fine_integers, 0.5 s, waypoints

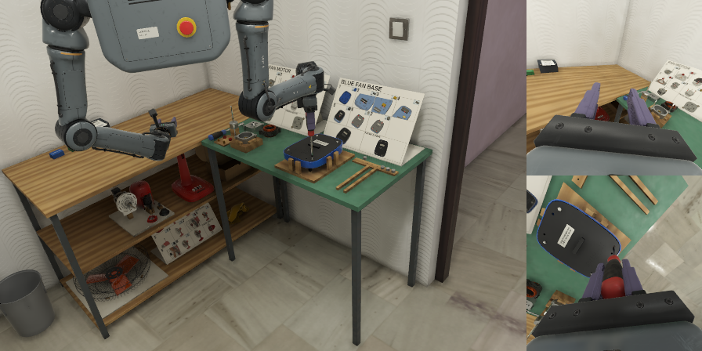R 303 -437 230, -1 0 -100, -100 10 1, 30. L 458 118 271, 99 -8 -6, -8 -100 0, 50. Base. Camera -1214 -107 933, 86 -7 -51, -14 -98 -11
30288,-43715,22993,21036,-23185,-53,2988,45816,11800,27142,22450,-905,21128,4962,0,0,0

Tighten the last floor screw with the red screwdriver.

30331,-43518,22685,5646,-30837,49,27,45806,11847,27165,22453,-911,21130,4962,-11,-8,1
